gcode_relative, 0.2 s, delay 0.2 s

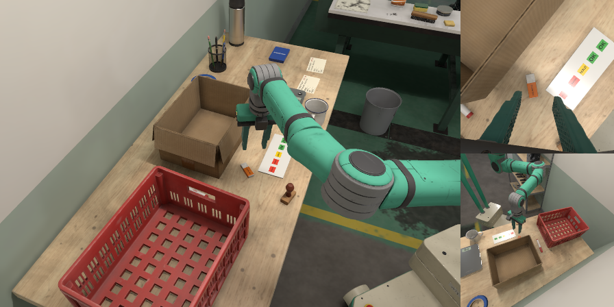R 466 -505 137, 0 -14 -99, -96 28 -4, 51. Camera 854 217 953, -27 -64 -72, -92 39 0

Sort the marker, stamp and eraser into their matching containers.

G91 G1 X2.5 Y-1.8 Z-32.6 A-0.8 B1.1 C6.4 S51.0
